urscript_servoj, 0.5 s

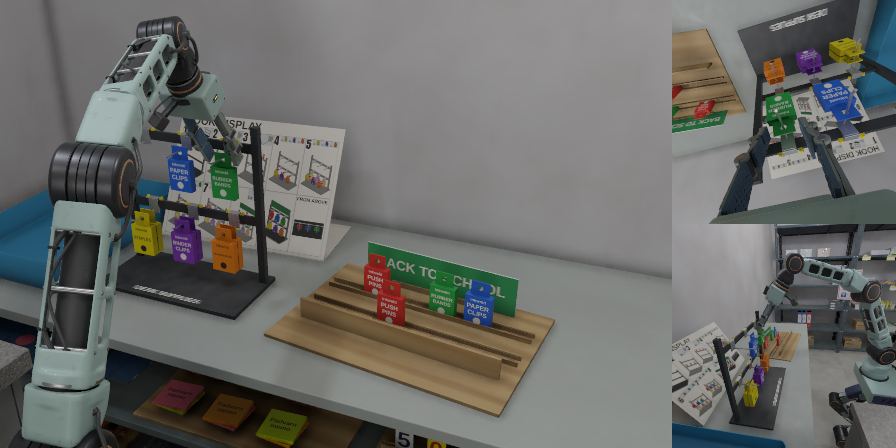R joints -11 23 13 55 -15 74 19, 649 171 305, 51 3 -86, -5 100 0, 52. Torso joints 191. Base. Camera -437 -622 780, 81 41 -43, 45 -89 -1
servoj([-0.1901, 0.3992, 0.2338, 0.9555, -0.2644, 1.2887, 0.3372])
rq_move(160)
set_torso([0.191])
set_base([0.000, 0.000, 0.0000])

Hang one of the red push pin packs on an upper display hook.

servoj([-0.1512, 0.3152, 0.2325, 1.0089, -0.2371, 1.2755, 0.3102])
set_base([0.000, 0.000, -0.0004])
